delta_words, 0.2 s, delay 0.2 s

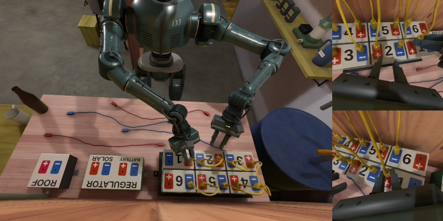R 132 623 130, 31 76 -56, -88 0 -48, 17. L 253 614 190, -21 81 -55, -93 0 36, 31. Base. Camera 836, 5 87 49, 100 -6 0

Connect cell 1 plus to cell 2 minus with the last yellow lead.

R down 17 away 2 tipnear 1 close 17 L right 0 B500500500
